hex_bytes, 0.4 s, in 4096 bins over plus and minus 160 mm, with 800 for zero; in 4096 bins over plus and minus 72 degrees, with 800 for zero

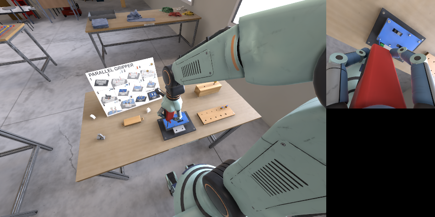R 36 481 301, -3 100 -1, 95 3 32, 42, tips 0 -32 146, 25 15 146, -22 14 145. Base. Camera 658, 0 81 58, 100 0 0

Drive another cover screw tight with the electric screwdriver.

800800800800800800CE9800800800800800800800800800800800800
